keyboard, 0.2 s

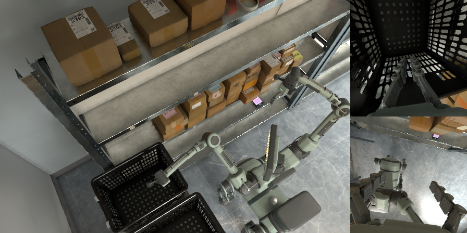R 561 1413 837, 0 100 0, 86 0 51, 116. L -136 1628 429, -5 97 23, -62 -21 75, 11. Camera 2669, -3 89 46, 100 4 0

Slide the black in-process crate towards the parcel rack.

L> a5 f3 w10 j1 z40
